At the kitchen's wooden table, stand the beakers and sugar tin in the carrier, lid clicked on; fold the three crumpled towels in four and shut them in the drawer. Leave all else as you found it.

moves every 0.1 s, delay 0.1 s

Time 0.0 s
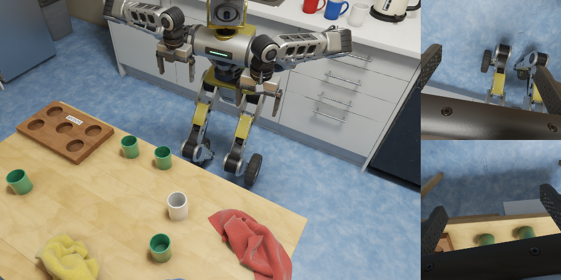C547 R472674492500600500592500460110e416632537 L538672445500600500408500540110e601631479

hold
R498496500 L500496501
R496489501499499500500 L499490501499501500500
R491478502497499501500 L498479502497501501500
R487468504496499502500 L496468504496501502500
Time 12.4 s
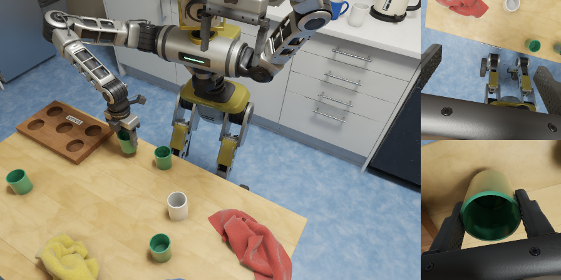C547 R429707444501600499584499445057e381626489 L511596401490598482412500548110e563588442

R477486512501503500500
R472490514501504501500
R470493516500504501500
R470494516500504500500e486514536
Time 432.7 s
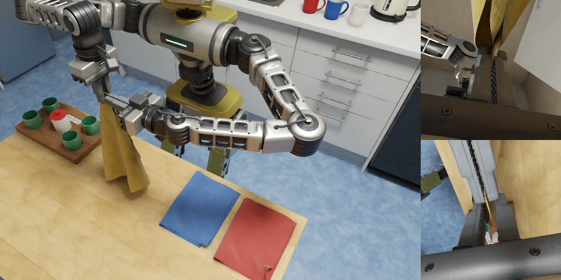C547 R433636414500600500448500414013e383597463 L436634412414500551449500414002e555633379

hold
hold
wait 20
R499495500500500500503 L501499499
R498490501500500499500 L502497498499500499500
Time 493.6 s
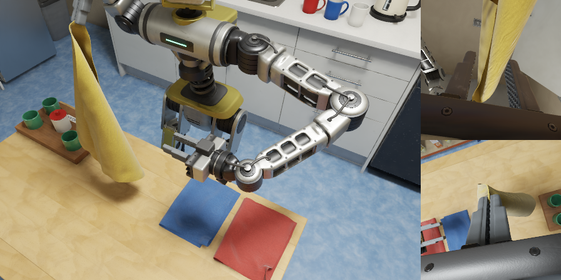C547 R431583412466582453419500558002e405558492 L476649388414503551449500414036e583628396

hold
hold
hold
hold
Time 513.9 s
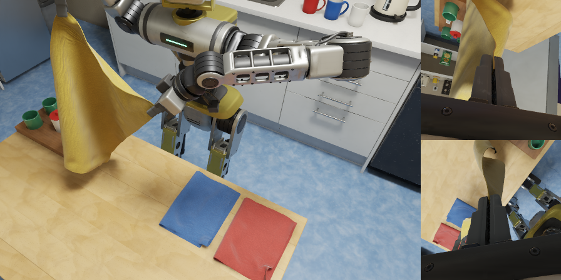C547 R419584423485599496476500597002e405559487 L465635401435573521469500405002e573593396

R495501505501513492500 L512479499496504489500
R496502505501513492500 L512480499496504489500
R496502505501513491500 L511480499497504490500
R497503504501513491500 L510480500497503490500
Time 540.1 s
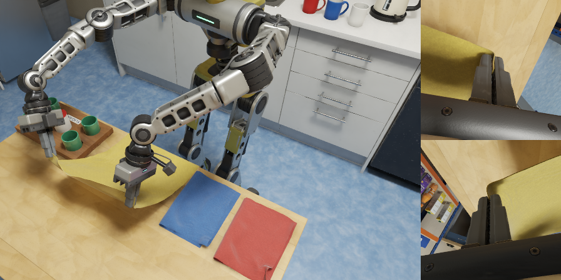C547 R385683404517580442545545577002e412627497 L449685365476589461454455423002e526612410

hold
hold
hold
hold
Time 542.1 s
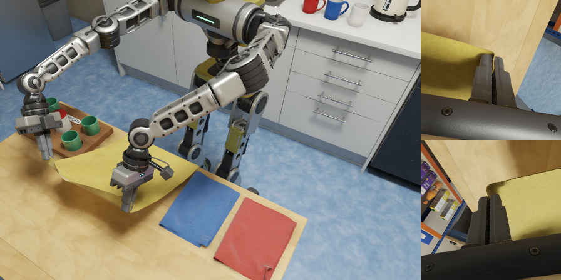C547 R384683402516578440545548575002e417631493 L447686361475587458455451425002e524613410

hold
R500500500500500500500
R500499499
hold
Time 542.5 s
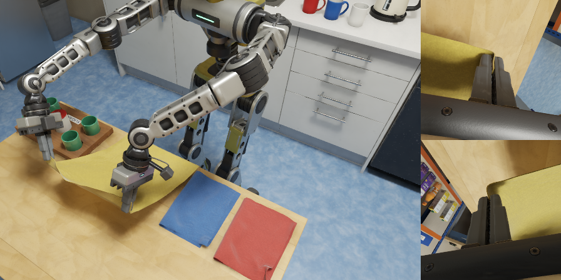C547 R384683402516579440545548575002e418632492 L447687361475587458455451425002e523613410

hold
hold
R500500500e504501497
Re504501497
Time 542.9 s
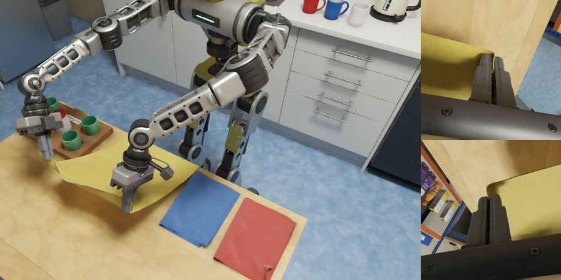C547 R384683402516579440545548575002e418632492 L447686361475587458455451425002e523613410

hold
hold
hold
hold
R500498501e489497506 L501498501
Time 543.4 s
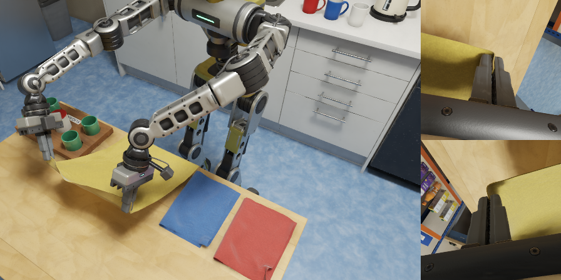C547 R384683402516579440545548575002e419632491 L447686361475587458455451425002e523613410

R501497503501500500500e481495514 L502497503501500500500
R502495506501500499500 L503495506502500499500
R504494508502499498500 L504494508503500498500
R506492510504499497500 L506491510504500498500
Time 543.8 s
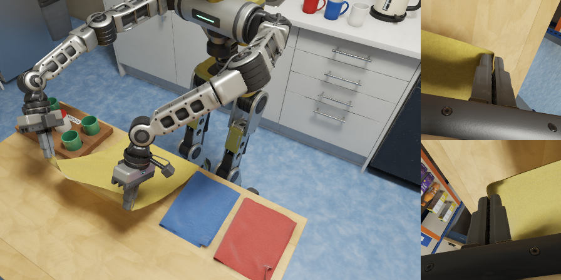C547 R385682403517579442546546576002e413630496 L448685363476588459455453424002e524612410

R507490512505500496500 L507490513505500497500
R508487514505500496500 L509487516507500497500
R509485517506499495500 L510485518508500496500
R510483519507499494500 L512483520508500495500
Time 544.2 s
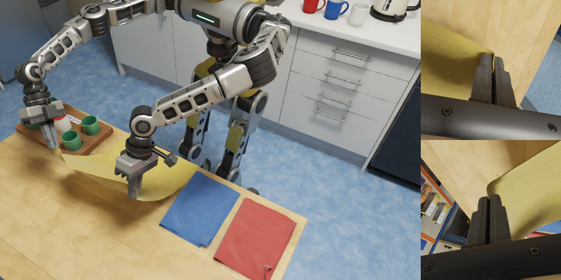C547 R389676410523583449548536580002e406624503 L452679370481593469452463420002e528607409

R511481520508499494500 L512481522509500495500
R512479522508499494500 L513479524509499495500
R513477522507499494500 L513477523508499495500
R513476522506499495500 L513476523507500496500
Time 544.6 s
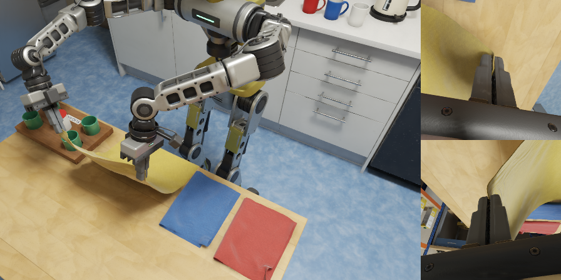C547 R394667419530585458550523584002e402618510 L458670380488597480451476416002e533601410

R512475522506499495500 L513475523507500496500
R512475522506500495500 L513475522507500496500
R513474521506500495500 L512475522506500496500
R513475522506499496500 L513475522506500497500
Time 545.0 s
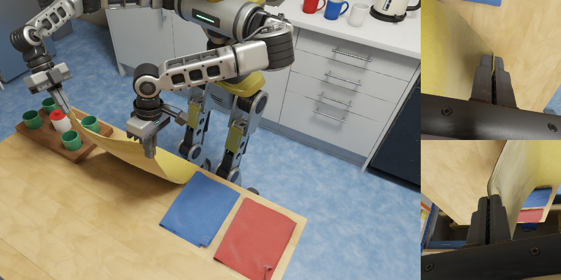C547 R399657427536586464551514585002e399613515 L463660388493599488450486415002e537597410

R513475522505499496500 L513475523506500497500e509485505
R513476523505500496500 L513477523505500497500
R513477524504500497500 L513478524504500497500
R513478524503500498500 L513478524503500498500
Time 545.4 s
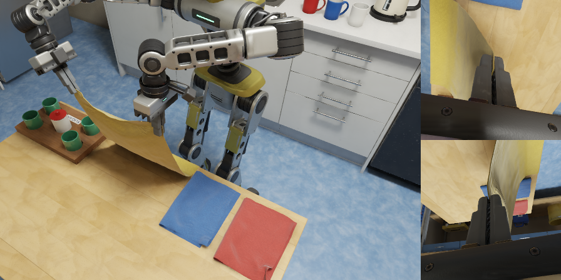C547 R406645438541586471551505586002e397606525 L470648400497600496449495414002e543590413

R513479524 L513479524503500499500
R513480523502499499500 L513479523503500499500
R512480521502499498500 L512480522502500498500
R511481518502500499500 L511481519
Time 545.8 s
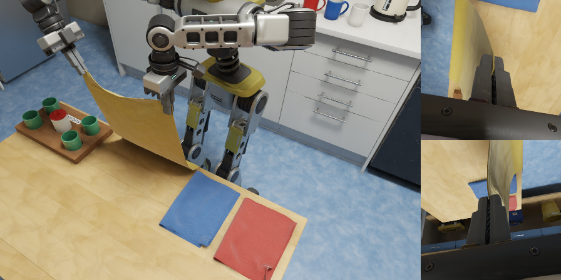C547 R411636448543586473551502586002e395602533 L476639410499600499449499414002e548585414

R509482516 L509482516501500499500
R508483513501500499500 L507484513
R506485510 L506486510e505492506
R504488507 L504488508e504493505
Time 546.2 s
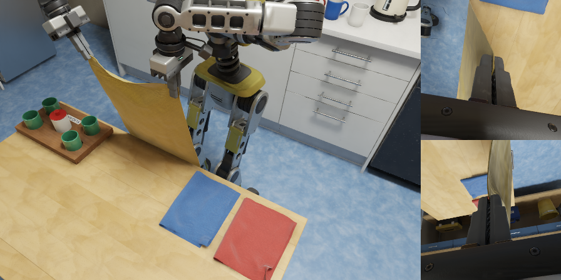C547 R415629454543586474551500586002e395599538 L479632416500600499449499414002e551582417

R503490506 L503490506e503495503
R502493504 L502493504501500500500e502497502
R501495503 L502495503
hold
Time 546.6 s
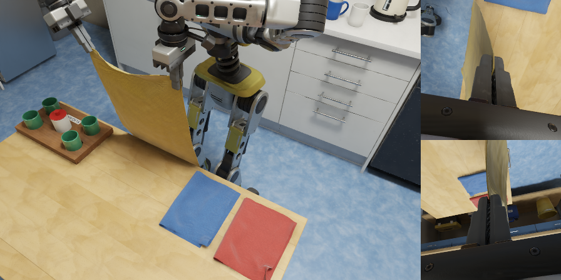C547 R416626456543586474551500586002e395598539 L480629418500600500449500414002e552581418

hold
hold
hold
hold
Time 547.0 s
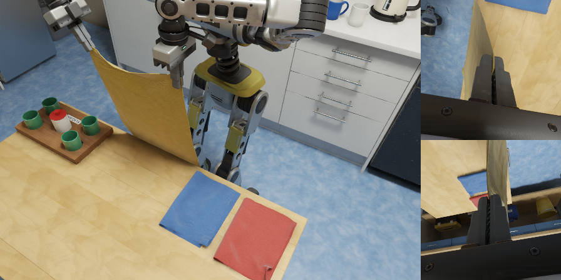C547 R416625456543586474551500586002e395597540 L481628418500600500449500414002e553580418

hold
hold
hold
hold
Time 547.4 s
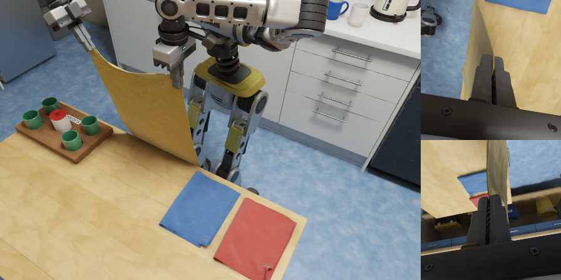C547 R416625456543586474551500586002e395597540 L481628418500600500449500414002e553580418

hold
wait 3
Re502495501
Re503491502
Re504489502
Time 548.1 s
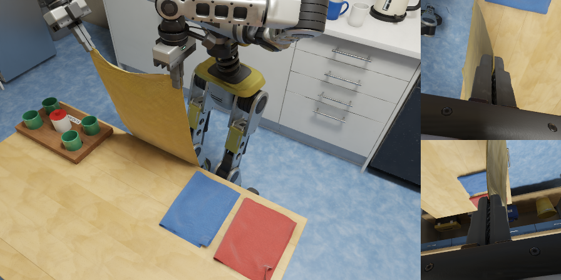C547 R416625456543586474551500586002e396597540 L481628418500600500449500414002e553581418

hold
R499502498 L499502497
R497504495 L497504495
R495506492 L495506492
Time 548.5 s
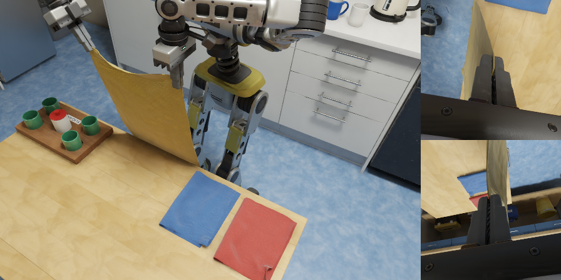C547 R416626456543586474551500586002e397594540 L480628417500600500449500414002e552581418

R494508489 L494507490
R493510486 L492510487
R492511484 L491512484
R491513483501500501500 L490513482
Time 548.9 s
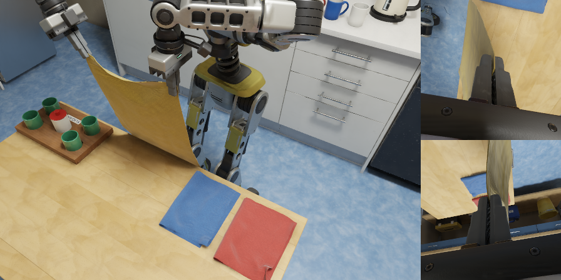C547 R413629451543586474551500586002e397595536 L478632413500600500449500414002e550582416

R490515483 L490515482
R490517483e504504483 L491517483
R490518483 L491518484
R491519484 L491519484
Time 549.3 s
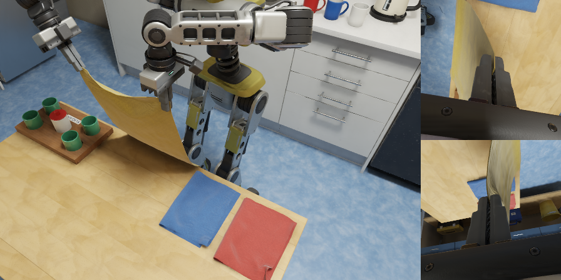C547 R408636443543587475551500586002e399598526 L473639405500600500449500414002e544587414

R492520485 L491520485
R492520485 L491520485
R492520485 L492520485
R491521485 L492521485e488508498
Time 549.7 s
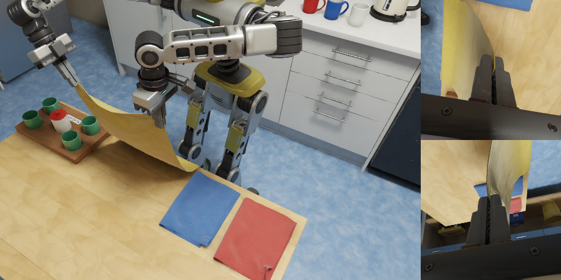C547 R405644437543587475551500586002e399602520 L469647399500600500449500414002e540591412

R491521485 L492521486
R492521486 L492521487
R493521487 L493521487
R493522488 L493522487
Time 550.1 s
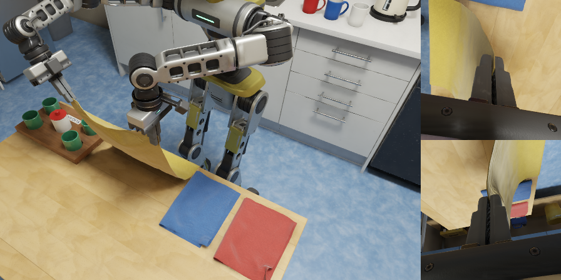C547 R401654430543587475551500586002e403609510 L465657392500600500449500414002e534597411

R493523488 L493523488
R494523488 L493523489
R494523488 L494523489
R494524489 L495523489
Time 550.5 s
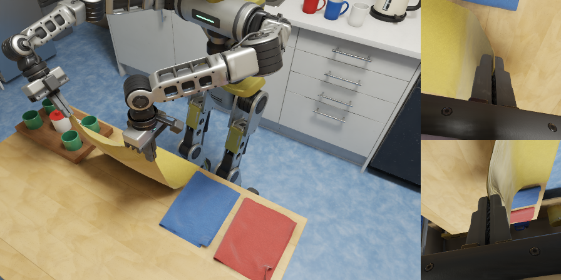C547 R398664425543587475551500586002e408617501 L462667387500600500449500414002e529603410

R495524491 L495523490
R497522495e531522472 L497522494
R499519498e511513491 L499519498499500500500
R500513502499500501500 L501513503
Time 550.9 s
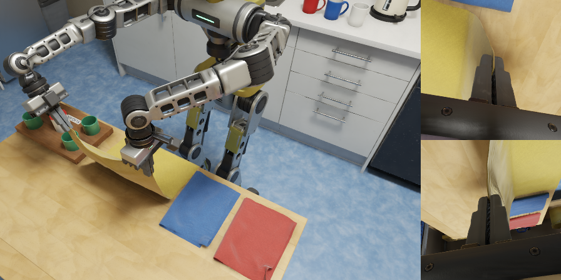C547 R396673422543587475551500586002e417624492 L460676383500600500449500414002e526608410

R501507506 L503508507499500501500
R504504509498500501500 L504505508498500501500
R508503513497500501500 L508503512497500502500
R510501518496500502500 L510501517497500502500
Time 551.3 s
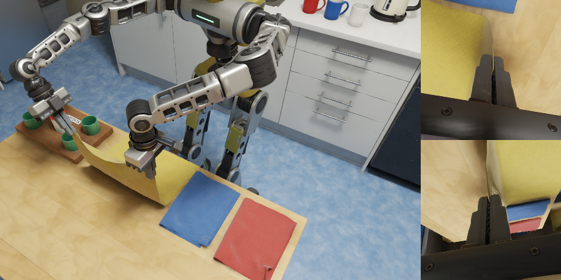C547 R398678424541587473551503586002e404622506 L462681386499600497449497414002e530607409

R511501522496500502500 L511501521496500502500
R513502522496500502500 L512502521496500502500e517487500
R513505522495500502500 L512504521496500503500
R512507522495500503500 L512507520495500503500
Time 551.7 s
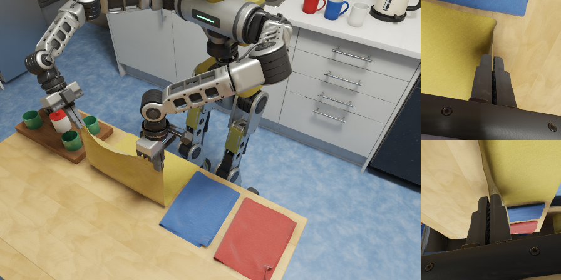C547 R402679432538587468551509586002e397618519 L466682394495600492449490414002e536604408

R512508521495500503500 L512509520494500502500e513498499
R512509520494499503500 L511509520495500503500e515505497
R511511520494499503500 L511510519495500503500
R511511519495500503500 L510511519494500503500
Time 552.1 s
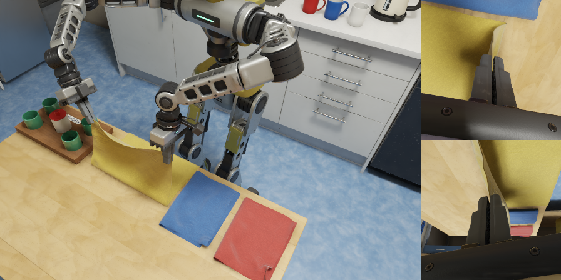C547 R408683442534585460550520584002e392617535 L472686404490598483450480416002e544603407

R511513519495499503500 L510513518493500503500e507506498
R510514518495498503500e497500519 L510514517493500504500e508513496
R510515517495498504500 L509515516493500504500e505514496
R509515516495497504500 L509516515493500504500e504516496
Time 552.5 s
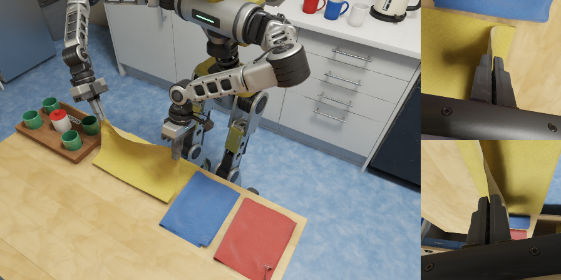C547 R413689450530583454547529583002e391617544 L477691411484595473451469418002e546607406

R508516515495497504500 L508516514493500504500e503520496
R507514513496498503500 L507513512494500504500
R506511510496498503500 L506511510495500503500
R505509509497498502500 L504509509496500502500
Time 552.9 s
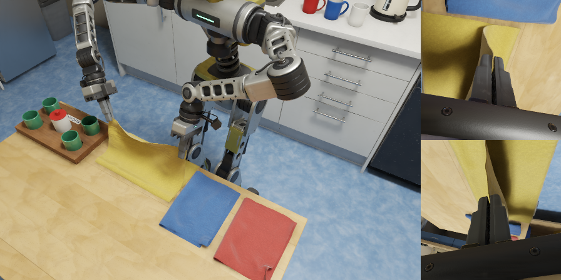C547 R416695456527582449542537583002e390619549 L480698417479591464454459422002e547614405

R504507507498499501500 L503507507497500502500
R502505505 L503505505498500501500
R501502502
hold
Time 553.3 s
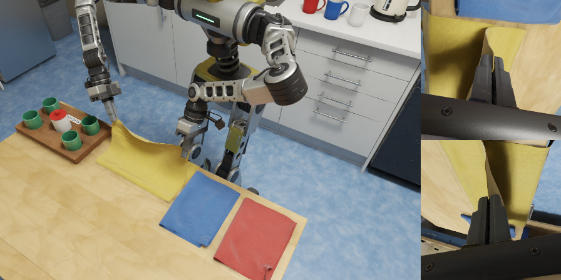C547 R418697459527581447541540582002e390619550 L482700420477589461455455423002e546616405

hold
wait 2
R499498498 L499498498
R497497495 L497496496501500500500
R496494493501501500500 L496494493502500499500
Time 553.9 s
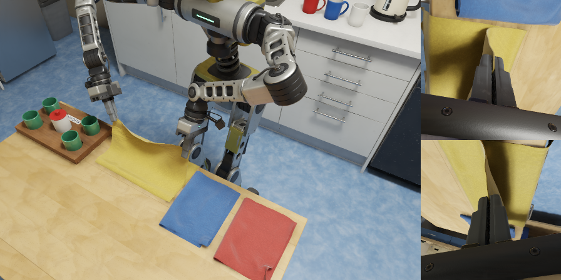C547 R418697459527581447541540582002e390619550 L481700419477589461455455423002e546616405

R495492491501501499500 L495493491502500498500
R494489489502501498500 L494490489503500498500
R493488487502502498500 L493488488504500498500
R492487485502502498500 L492487485505500498500
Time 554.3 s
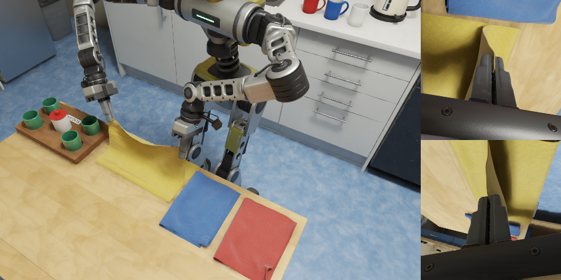C547 R416694455527581449543537582002e390619548 L479697416479591464454459422002e547613405

R491486484502503498500 L491487484505500497500
R491486484503503498500 L491486484505500497500
R490486484503502498500 L491486484505501497500
R490487483503501498500 L490486483504501498500e496491502
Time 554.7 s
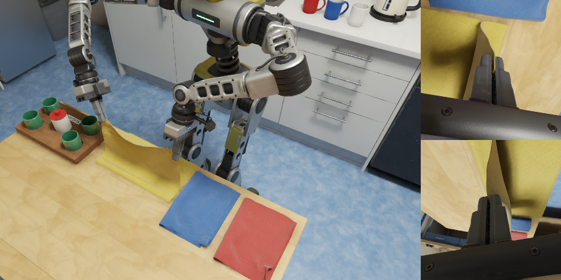C547 R412688448528582451547533582002e391617543 L475691409483594471452467419002e548609406

R490488482503501498500 L490487483503500498500
R489489482503500498500 L490489483503500498500
R489489482503500498500 L490489482504500498500
R490490481503500498500 L490491482504500498500
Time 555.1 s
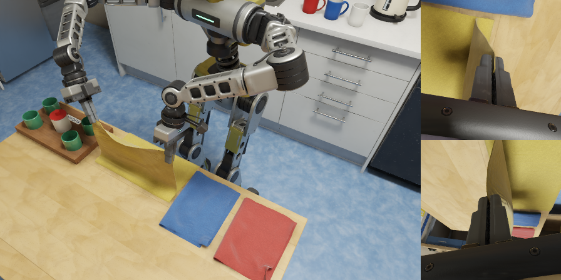C547 R406682440531584455549527583002e392617533 L470685401487597478450474417002e545607406

R490492481504500498500 L490492482503500498500
R489495481 L490494481502500499500
R489497480 L489497480501500499500
R490499481 L490500481
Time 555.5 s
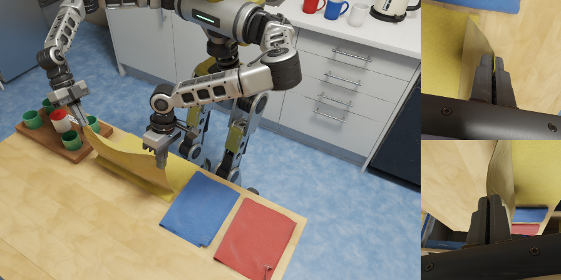C547 R402679431533585459549522584002e395618523 L466682393489598482450479416002e540608406

R491502483501501500500 L490502483
R493502488 L493502488
R497502495500500500500 L497502495
R501503504 L502502504
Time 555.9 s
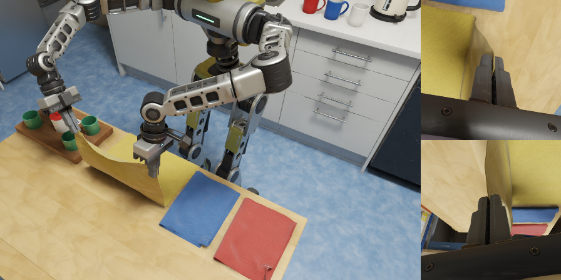C547 R398679425533585459550521584002e398620517 L462682387490598482450479416002e537610407

R506504511 L506503511
R508504516 L510504516
R510505519499500500500 L511505519500500501500
R511507520498500501500 L511508520499500501500e510495500
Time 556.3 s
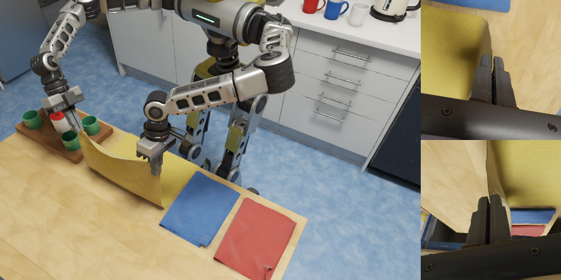C547 R400681429533585459550522584002e396620521 L464684391489598481450479416002e539609406

R511509520497500501500e492496522 L511510519498500501500
R510511519497500501500 L510510518497500501500
R510512518497500502500 L510511518497500502500
R510513518497499502500 L510513518497500502500
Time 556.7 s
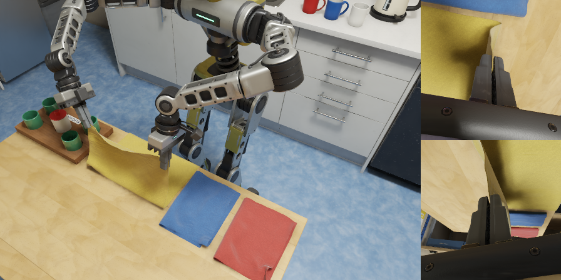C547 R405684437531584455549526583002e393618531 L469687399487597478450475417002e543607406

R510512517497499502500 L509513517497500502500
R510514516497499502500 L509514516496500502500
R509515516497498502500 L509515515495500502500
R508516516497498503500 L509516514495500503500
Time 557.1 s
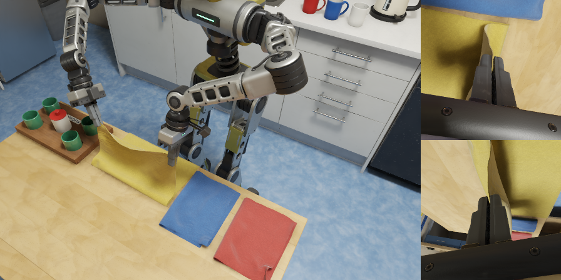C547 R410690445529583452547532582002e391619539 L473693406484595473451468419002e545609406

R508516515497498503500 L509516514495500503500
R508516515497498503500 L508516514495500503500
R508515515497498503500 L508516515495500503500e498517499
R508514514497498502500e499501508 L507514514495500503500e501523499
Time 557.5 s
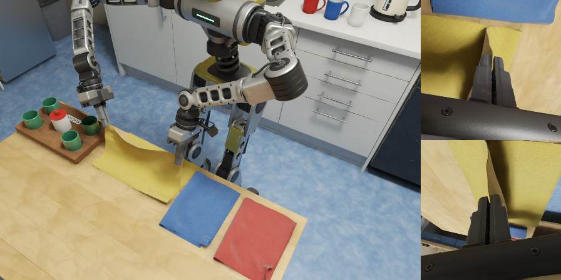C547 R414698452527581448543538582002e390621545 L478701413479591465453459422002e545615405

R508513513497498502500 L507512512495500503500
R506511511497498502500 L506511510495500503500
R505510509498498502500e499506507 L505510509496500502500
R504508507e499508506 L504507507
